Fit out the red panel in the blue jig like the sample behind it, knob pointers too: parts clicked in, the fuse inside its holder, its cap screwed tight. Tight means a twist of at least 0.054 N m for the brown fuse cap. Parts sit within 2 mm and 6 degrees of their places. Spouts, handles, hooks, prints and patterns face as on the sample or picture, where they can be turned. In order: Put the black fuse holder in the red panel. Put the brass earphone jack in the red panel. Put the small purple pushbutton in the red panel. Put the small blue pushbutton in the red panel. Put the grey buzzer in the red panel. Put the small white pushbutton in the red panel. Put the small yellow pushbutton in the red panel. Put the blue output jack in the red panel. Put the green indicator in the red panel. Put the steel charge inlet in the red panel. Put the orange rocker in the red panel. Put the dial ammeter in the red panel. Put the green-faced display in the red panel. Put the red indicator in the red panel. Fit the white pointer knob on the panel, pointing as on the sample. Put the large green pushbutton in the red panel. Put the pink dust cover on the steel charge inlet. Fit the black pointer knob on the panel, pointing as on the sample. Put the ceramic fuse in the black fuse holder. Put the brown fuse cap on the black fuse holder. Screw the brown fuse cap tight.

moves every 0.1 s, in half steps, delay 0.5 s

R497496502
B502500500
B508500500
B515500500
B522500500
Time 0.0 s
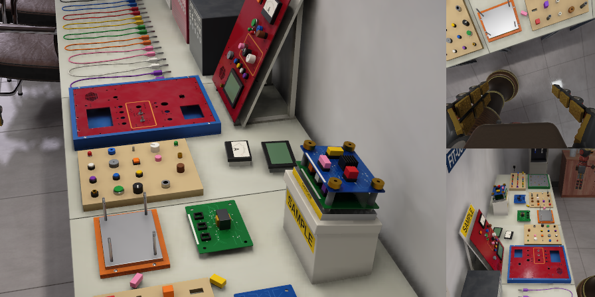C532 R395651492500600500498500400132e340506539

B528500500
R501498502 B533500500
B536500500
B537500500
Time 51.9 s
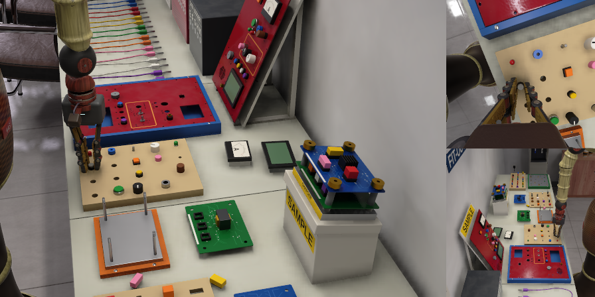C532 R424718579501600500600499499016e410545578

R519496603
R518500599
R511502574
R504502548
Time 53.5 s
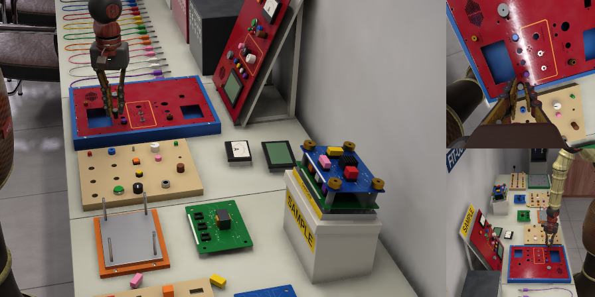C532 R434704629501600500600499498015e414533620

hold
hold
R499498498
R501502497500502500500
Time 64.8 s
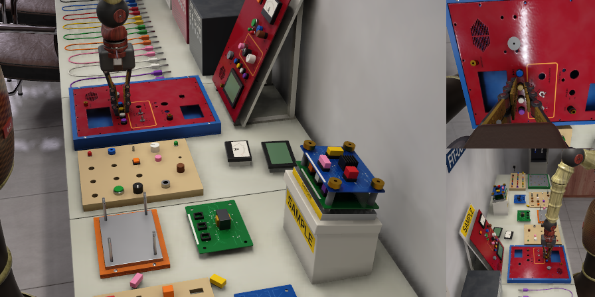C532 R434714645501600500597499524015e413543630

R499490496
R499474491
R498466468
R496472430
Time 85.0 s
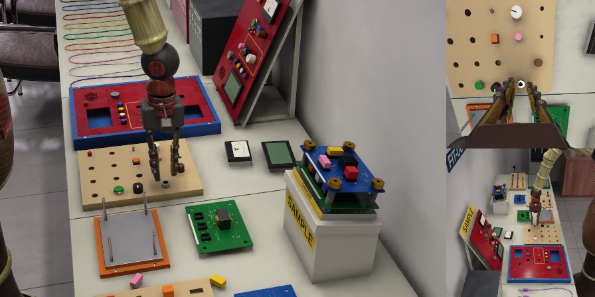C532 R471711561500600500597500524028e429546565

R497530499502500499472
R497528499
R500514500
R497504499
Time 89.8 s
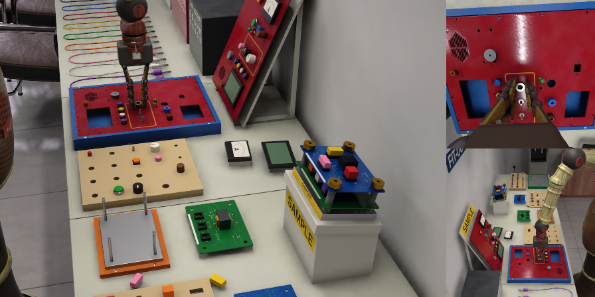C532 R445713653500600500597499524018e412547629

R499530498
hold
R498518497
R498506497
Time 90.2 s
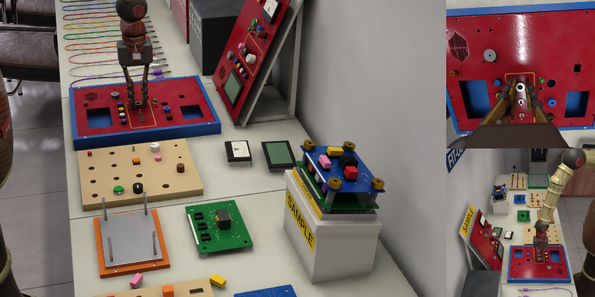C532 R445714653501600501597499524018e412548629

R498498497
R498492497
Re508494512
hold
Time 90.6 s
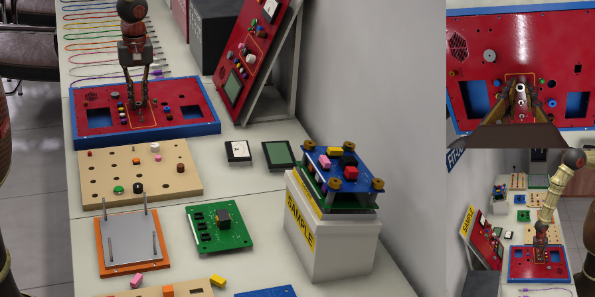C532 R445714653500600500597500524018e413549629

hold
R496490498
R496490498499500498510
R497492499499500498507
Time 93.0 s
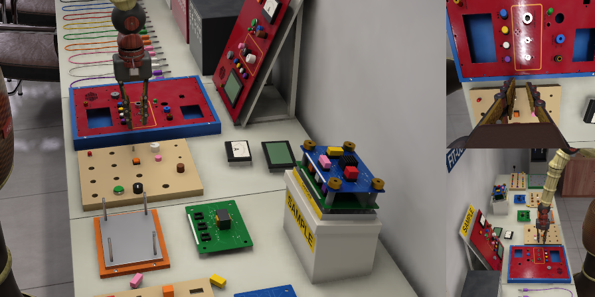C532 R449706612501600501597499524025e418538604

R500520476
R499512491
hold
hold
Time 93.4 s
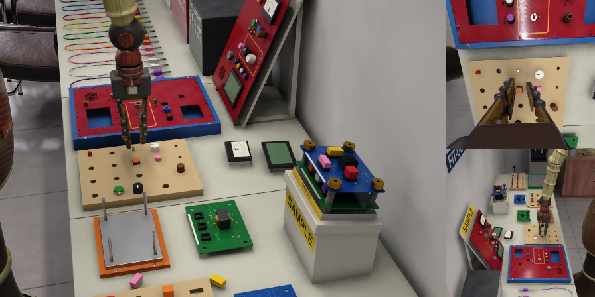C532 R450708591501600501597499524025e422538588

hold
R499514498
R499530498500500500475
R499528498
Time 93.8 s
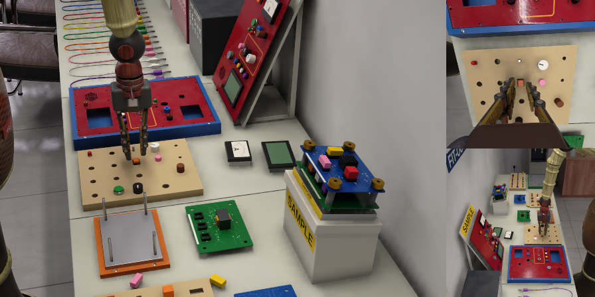C532 R451712586501600500597499524025e424541583

R499514498
R499504498
hold
hold
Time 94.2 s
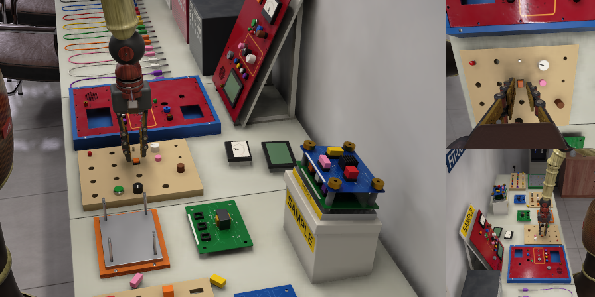C532 R451715586500600500597499524025e426545583

R499480498
R499462503
R506446520
R510442544
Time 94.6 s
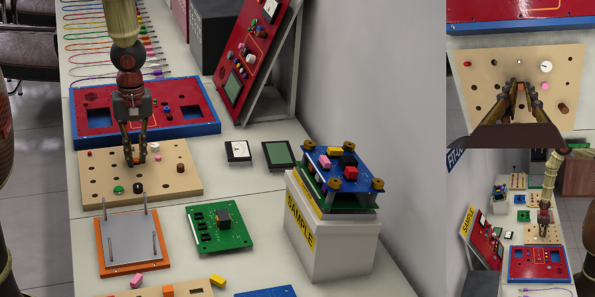C532 R451718586501600500597499524018e427547583

R519454571
R525476591
R528490599
R528492599
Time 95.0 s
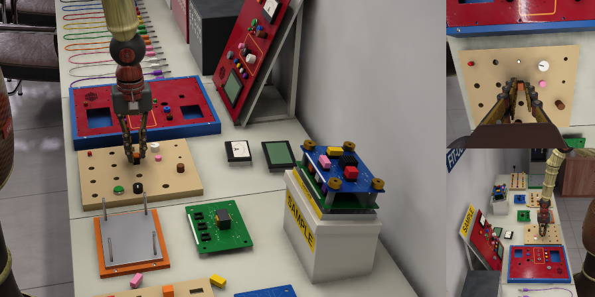C532 R451711588501600500597499524017e424541585

R527494597
R527496597
R527496597
R527496597
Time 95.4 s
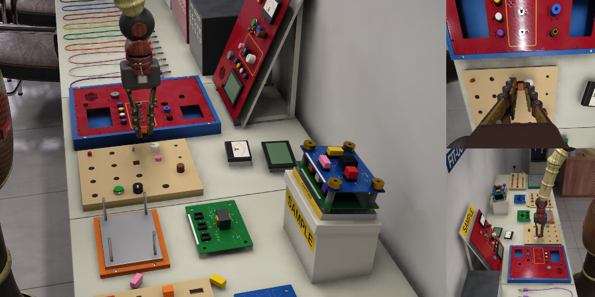C532 R457705607501600499597500524017e421538597

R528496599
R528498599
R530500598
R528500595
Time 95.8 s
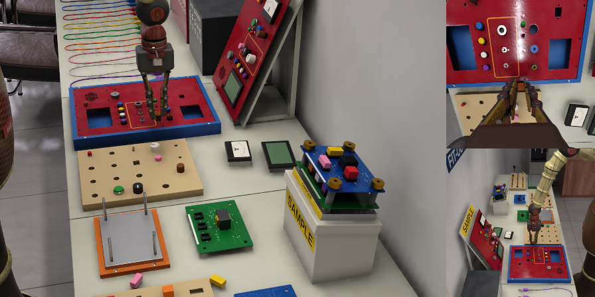C532 R463704629500600499597500524017e419542611

R524502585
R519506571
R512512547
R507512524
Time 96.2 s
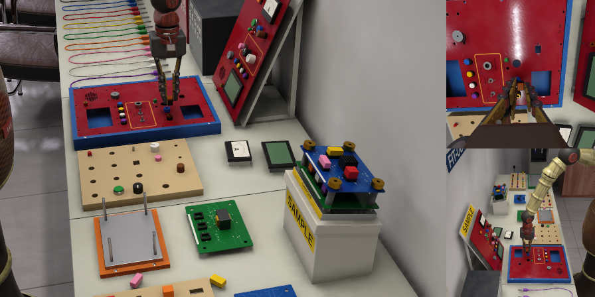C532 R470705651500600499597500524017e419548622

R502506506
hold
R496496498
hold
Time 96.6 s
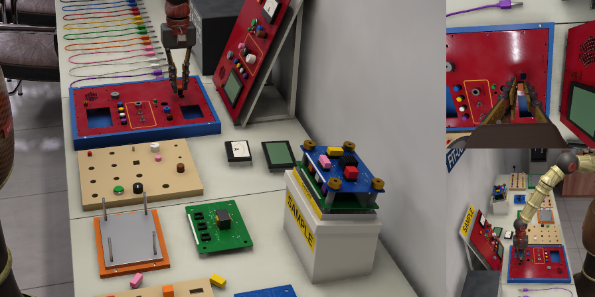C532 R474707668500600500597500524017e419556631

hold
hold
R498502497500498500500
R498508497
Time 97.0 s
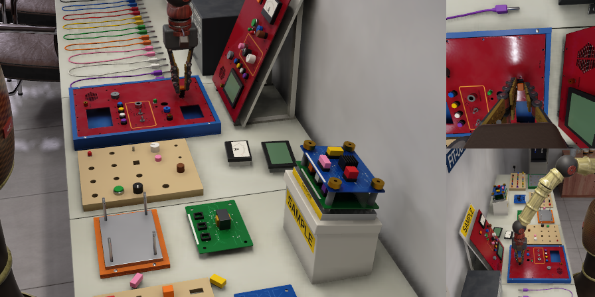C532 R475708669501600500597499524017e419557631

R498510497500498500500
R499510498
R499512498
R498514497
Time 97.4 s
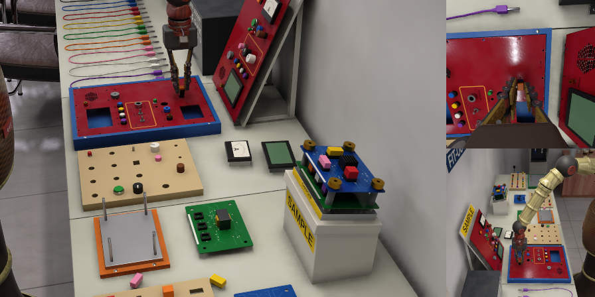C532 R475709669501600500597499524017e419558631

R499508498
hold
R496498498
hold
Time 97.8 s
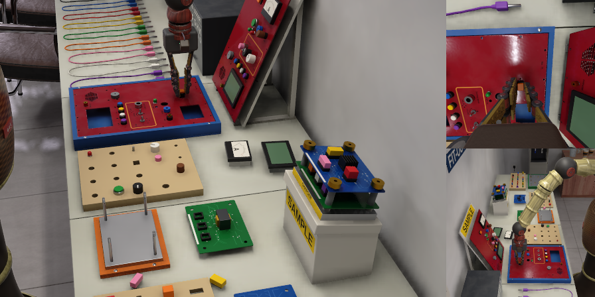C532 R475711669500600500597500525017e420560632

hold
R499506498
R499516498
R498524497
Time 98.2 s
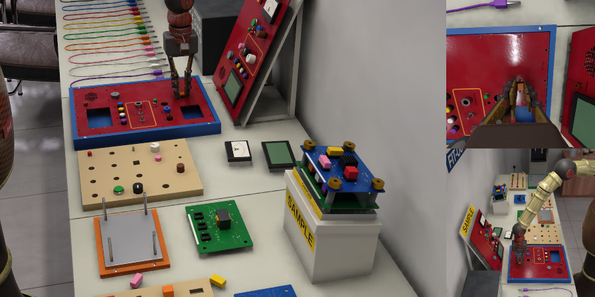C532 R475713669501600500597499525017e420561632

R498532497
R498536497
R498534497
R498522497
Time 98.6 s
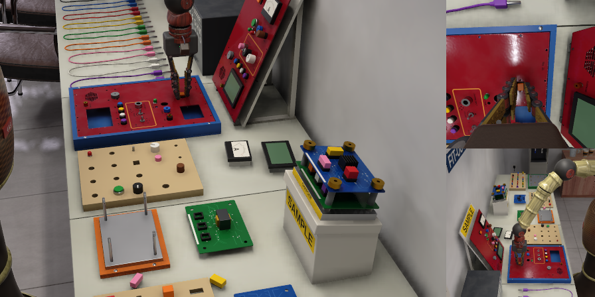C532 R475714669501600500597499525017e420562632

R498508497
R498500497
R496494498
hold
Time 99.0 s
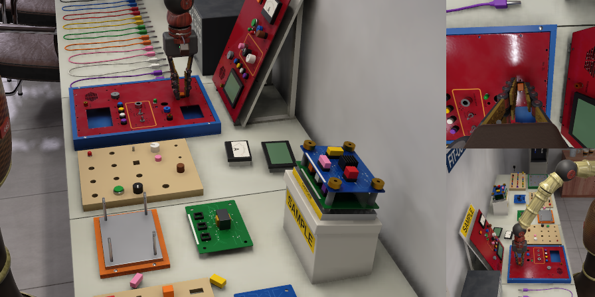C532 R475714669500600500597500525016e421564632

hold
R498494497500500500510
R498494497500500500506
hold
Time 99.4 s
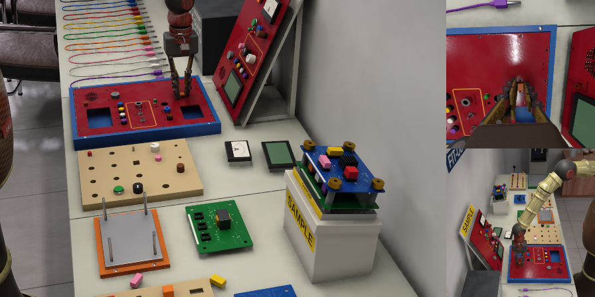C532 R475714669500600500597500525017e421563632

Re509502510
hold
hold
R499486498
R499470496
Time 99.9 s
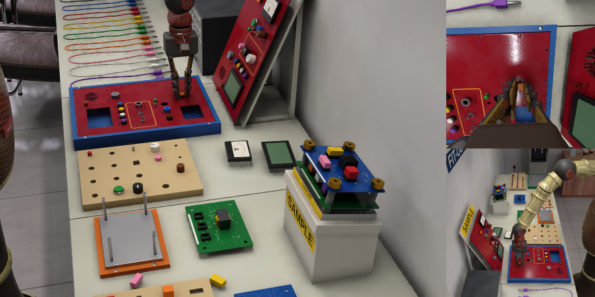C532 R475714669500600500597500525017e420562632

R510456476500502500500
R526454446500504500500
R543462420500504500540
R550476406500506500540
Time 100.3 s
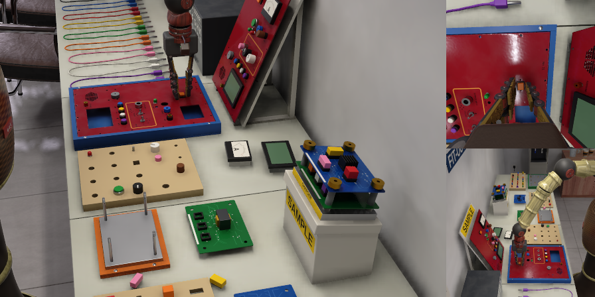C532 R475713669500600500597500525023e420561632

R552486402500506500540
R553492404500506500540
R553494404500506500540
R552496402499506498539
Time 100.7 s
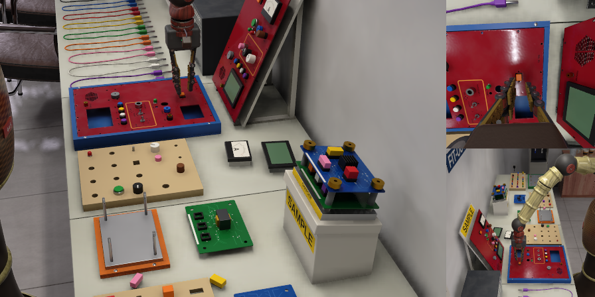C532 R479705661501600500597499523023e422554624

R553496404499506498500
R553498404499506498500
R553504404499506498500
R553510404499506498500
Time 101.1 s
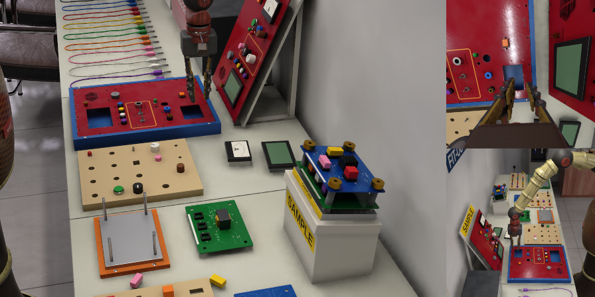C532 R492703640500600501598500519034e428554611

R547522413500506500500
R537532427500504500500
R526538449499504498500
R512534475
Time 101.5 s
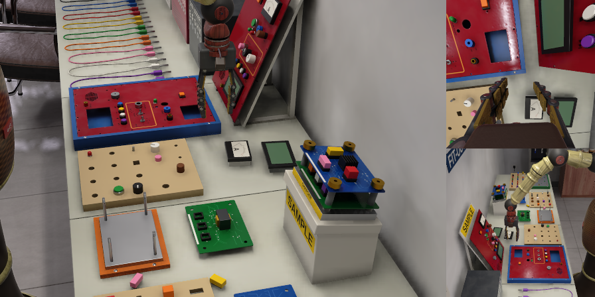C532 R504703619500600501599500514068e434558598

R502522492
hold
hold
hold
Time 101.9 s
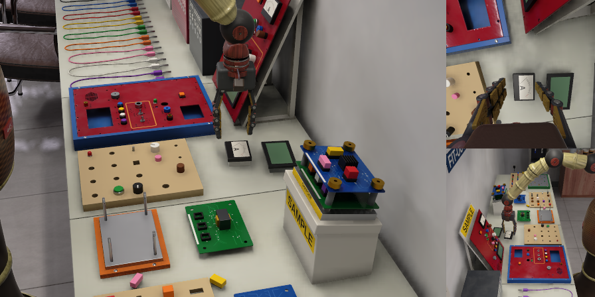C532 R513708603500600501599500511069e439565590

hold
R499508498
R499518498500500500460
R497520499500500500460
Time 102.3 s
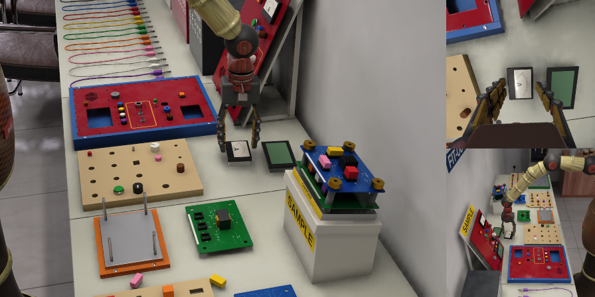C532 R515714600500600500600500510069e440570589

R497512499500500500460
hold
R499496498501500497460
R499494498501500497460
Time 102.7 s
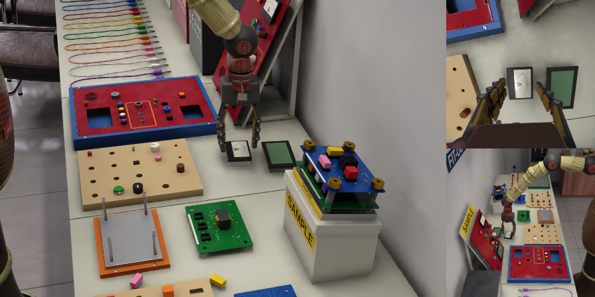C532 R515715599501600500600499510069e441571589

R496496498500500500490
R496496498500500500490
R497496499500500500490
hold
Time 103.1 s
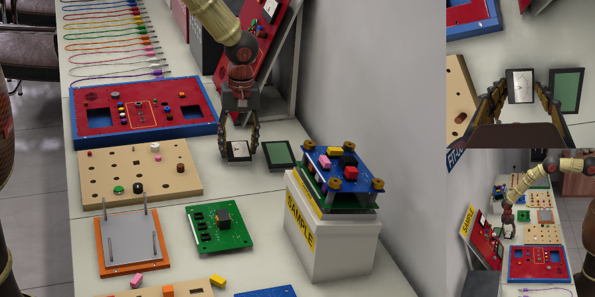C532 R515718600500600500600500510062e441574589

hold
hold
R498496497
hold
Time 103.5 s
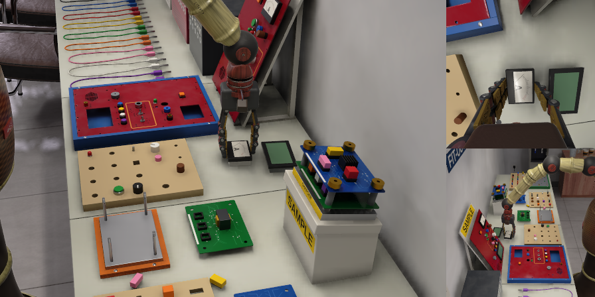C532 R515718600501600500600499510061e441574589

hold
hold
R497478502
R491460508
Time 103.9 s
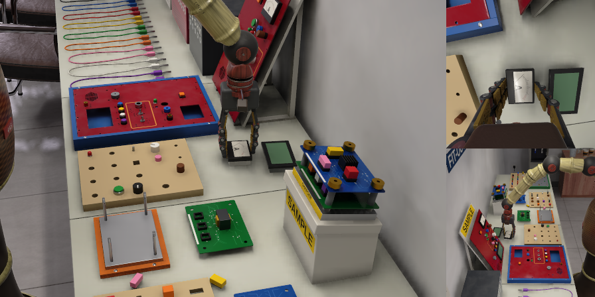C532 R515718600501600500600499510060e441574589

R476448528500496500500
R458448552501494502500
R447458572500494500500
R442472582500494500500
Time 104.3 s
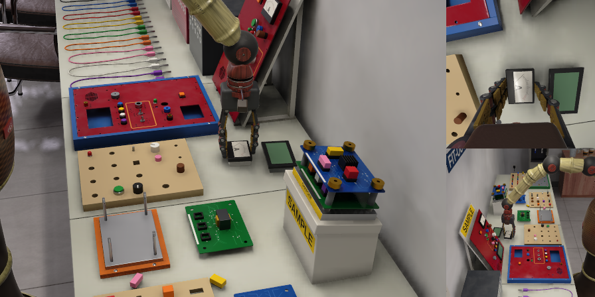C532 R515718600501600500600499510060e441573589

R437486586501492502500
R437492586501492502500
R439496585501492502500
R439498585501492502500
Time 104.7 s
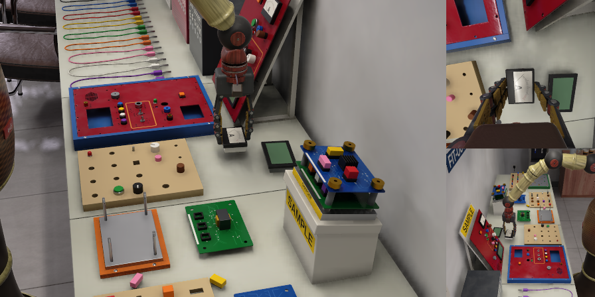C532 R511709606501600500599499512060e438564593

R443498577500494500500
R452500564500494500500
R466504542
R480506523503498501500
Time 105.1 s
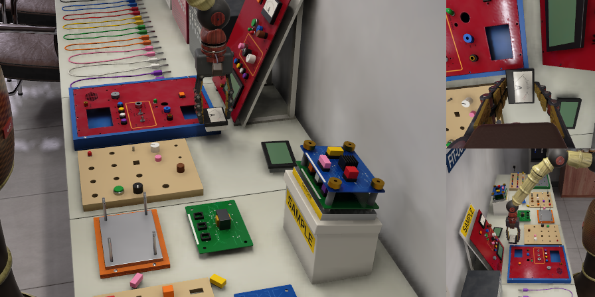C532 R496706628501600500598499518060e430556607

R491502508
hold
hold
hold
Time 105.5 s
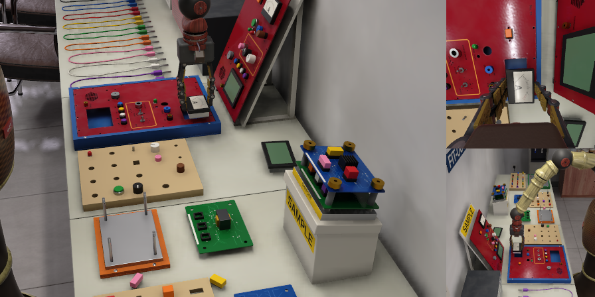C532 R485707644501600499597499523060e425555617

hold
R497502499
R496508498
R496510498
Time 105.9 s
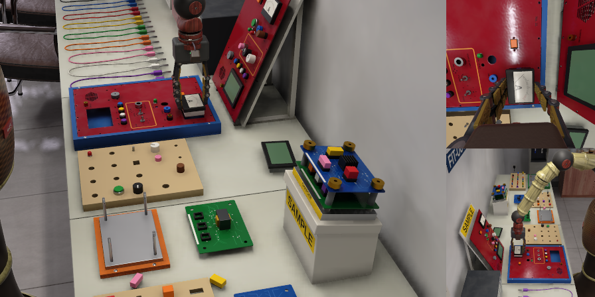C532 R483708646501600501597499524060e425555617

R499510498
R499514498
R498516497
R499508498
